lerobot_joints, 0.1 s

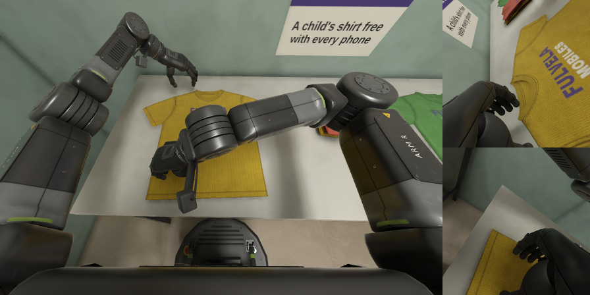R joints 95 12 -86 124 -111 63 -145, 285 122 74, 0 0 -100, 14 99 0, 60, tips 15 10 125, 21 84 126, 4 85 125, -12 85 122, -27 87 109. L joints 91 19 -63 36 99 -78 -73, 692 158 69, 13 -1 -99, -14 99 -3, 60, tips 15 -10 125, 21 -84 126, 4 -85 125, -12 -85 122, -27 -87 109. Torso joints 191. Base. Head 0 50. Camera 144 1 458, 52 0 -86, 0 -100 0
{"right_j1.pos": 95.3, "right_j2.pos": 11.7, "right_j3.pos": -85.9, "right_j4.pos": 124.3, "right_j5.pos": -111.1, "right_j6.pos": 63.4, "right_j7.pos": -145.5, "right_grip.pos": 62, "right_thumb_x.pos": 15.0, "right_thumb_y.pos": 9.7, "right_thumb_z.pos": 124.6, "right_index_x.pos": 21.0, "right_index_y.pos": 84.5, "right_index_z.pos": 125.6, "right_middle_x.pos": 4.1, "right_middle_y.pos": 84.6, "right_middle_z.pos": 125.4, "right_ring_x.pos": -12.4, "right_ring_y.pos": 85.1, "right_ring_z.pos": 121.7, "right_little_x.pos": -27.4, "right_little_y.pos": 86.6, "right_little_z.pos": 108.9, "left_j1.pos": 90.9, "left_j2.pos": 19.4, "left_j3.pos": -62.9, "left_j4.pos": 36.2, "left_j5.pos": 99.3, "left_j6.pos": -77.7, "left_j7.pos": -72.6, "left_grip.pos": 62, "left_thumb_x.pos": 15.1, "left_thumb_y.pos": -9.7, "left_thumb_z.pos": 124.6, "left_index_x.pos": 20.9, "left_index_y.pos": -84.4, "left_index_z.pos": 125.6, "left_middle_x.pos": 4.1, "left_middle_y.pos": -84.7, "left_middle_z.pos": 125.4, "left_ring_x.pos": -12.4, "left_ring_y.pos": -85.0, "left_ring_z.pos": 121.6, "left_little_x.pos": -27.4, "left_little_y.pos": -86.6, "left_little_z.pos": 108.9, "t1.pos": 191.1, "forward.pos": 0.0, "left.pos": 0.0, "turn_left.pos": 0.0, "pan.pos": 0.1, "tilt.pos": 50.0}

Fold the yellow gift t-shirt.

{"right_j1.pos": 93.2, "right_j2.pos": 9.5, "right_j3.pos": -88.2, "right_j4.pos": 122.3, "right_j5.pos": -112.5, "right_j6.pos": 61.3, "right_j7.pos": -148.7, "right_grip.pos": 63, "right_thumb_x.pos": 15.1, "right_thumb_y.pos": 9.3, "right_thumb_z.pos": 124.6, "right_index_x.pos": 21.0, "right_index_y.pos": 84.6, "right_index_z.pos": 125.7, "right_middle_x.pos": 4.0, "right_middle_y.pos": 84.7, "right_middle_z.pos": 125.3, "right_ring_x.pos": -12.5, "right_ring_y.pos": 85.0, "right_ring_z.pos": 121.7, "right_little_x.pos": -27.4, "right_little_y.pos": 86.6, "right_little_z.pos": 108.9, "left_j1.pos": 91.5, "left_j2.pos": 14.8, "left_j3.pos": -62.7, "left_j4.pos": 26.1, "left_j5.pos": 99.2, "left_j6.pos": -79.4, "left_j7.pos": -81.6, "left_grip.pos": 63, "left_thumb_x.pos": 15.2, "left_thumb_y.pos": -9.3, "left_thumb_z.pos": 124.6, "left_index_x.pos": 20.9, "left_index_y.pos": -84.6, "left_index_z.pos": 125.6, "left_middle_x.pos": 4.1, "left_middle_y.pos": -84.9, "left_middle_z.pos": 125.3, "left_ring_x.pos": -12.4, "left_ring_y.pos": -84.8, "left_ring_z.pos": 121.6, "left_little_x.pos": -27.4, "left_little_y.pos": -86.6, "left_little_z.pos": 108.8, "t1.pos": 191.1, "forward.pos": -0.1, "left.pos": -0.1, "turn_left.pos": 0.0, "pan.pos": 0.3, "tilt.pos": 50.0}
